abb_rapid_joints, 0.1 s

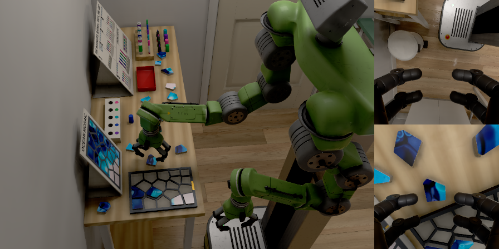R joints -5 -10 53 59 136 126 -17, 495 -163 55, 0 0 -100, -92 38 0, 49, tips 18 -33 131, 18 32 131, -18 32 131, -18 -33 131. L joints -2 -51 38 130 111 158 119, 236 193 126, 0 0 -100, -99 -11 0, 40, tips 19 28 131, 18 -28 130, -18 -28 131, -18 28 130. Torso joints 764. Base. Camera 501 768 1302, -10 -65 -75, -99 10 4
T_ROB_R: MoveAbsJ [-4.6,-10.5,52.5,58.9,135.9,125.9,-17.2], vmax, fine, tool0;
T_ROB_R: g_MoveTo 48.6;
T_ROB_R: Set_thumb [18.3,-32.7,131.3];
T_ROB_R: Set_index [18.4,31.8,130.6];
T_ROB_R: Set_middle [-18.4,31.9,130.7];
T_ROB_R: Set_ring [-18.4,-32.6,130.9];
T_ROB_L: MoveAbsJ [-1.9,-51.4,38.1,129.8,110.9,158.4,119.3], vmax, fine, tool0;
T_ROB_L: g_MoveTo 40.0;
T_ROB_L: Set_thumb [18.6,28.1,130.9];
T_ROB_L: Set_index [18.4,-27.9,130.3];
T_ROB_L: Set_middle [-18.4,-28.2,130.5];
T_ROB_L: Set_ring [-18.4,27.8,130.3];
Set_torso [764.1];
Set_base [0.0,0.0,0.0];

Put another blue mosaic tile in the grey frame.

T_ROB_R: MoveAbsJ [-4.3,-10.0,52.2,58.7,135.7,125.6,-16.5], vmax, fine, tool0;
T_ROB_R: g_MoveTo 48.5;
T_ROB_R: Set_thumb [17.6,-32.7,131.3];
T_ROB_R: Set_index [18.4,32.1,130.7];
T_ROB_R: Set_middle [-18.4,32.1,130.7];
T_ROB_R: Set_ring [-18.4,-32.9,130.9];
T_ROB_L: MoveAbsJ [-1.9,-51.4,38.2,129.8,110.8,158.4,119.3], vmax, fine, tool0;
T_ROB_L: Set_index [18.4,-27.9,130.2];
T_ROB_L: Set_middle [-18.4,-28.1,130.4];
T_ROB_L: Set_ring [-18.4,28.0,130.2];
Set_base [0.1,-0.1,0.0];
